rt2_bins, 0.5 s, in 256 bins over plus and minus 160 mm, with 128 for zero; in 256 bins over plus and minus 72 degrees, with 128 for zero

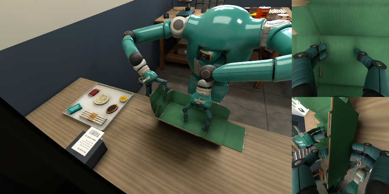R 499 -138 84, 16 73 -66, 17 -68 -71, 49, tips 0 -33 129, 12 33 131, -12 32 130. L 534 54 22, 43 5 -90, -1 -100 -6, 69, tips 0 43 146, 12 -43 147, -12 -44 146. Base. Camera 977 113 576, -59 -44 -67, -54 84 -8

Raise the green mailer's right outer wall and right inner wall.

0 125 187 125 117 115 126 158 128 128 128 128 128 128 128 128 128 128 128 128 128 128 128 109 128 128 128 128 128 128 128 128 128 128 128 128
